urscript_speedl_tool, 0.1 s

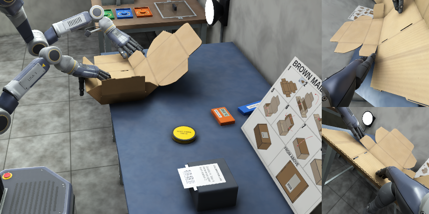R -262 815 1364, 19 98 8, 91 -21 36, 96, tips 15 -12 123, 21 106 124, 4 107 125, -12 107 121, -28 103 103. L -164 828 1663, 26 96 9, -73 13 67, 28, tips 56 -104 75, 25 -140 101, 4 -153 102, -18 -145 97, -39 -120 89. Base. Camera 1638, 0 55 83, 100 0 0

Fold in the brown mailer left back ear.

speedl(in_tool([0.000, 0.000, 0.000, 0.00, 0.00, 0.00]), a=5) # right
rq_move(0) # right
set_thumb([0.000, 0.000, 0.000]) # right
set_index([0.000, 0.000, 0.000]) # right
set_middle([0.000, 0.000, 0.000]) # right
set_ring([0.000, 0.000, 0.000]) # right
set_little([0.000, 0.000, 0.000]) # right
speedl(in_tool([0.064, 0.004, -0.062, 0.22, 0.58, 0.24]), a=5) # left
rq_move(180) # left
set_thumb([0.000, 0.000, 0.000]) # left
set_index([0.010, -0.007, -0.017]) # left
set_middle([0.000, 0.000, 0.000]) # left
set_ring([0.000, 0.000, 0.000]) # left
set_little([0.000, 0.000, 0.000]) # left
set_base([0.000, 0.000, 0.00])
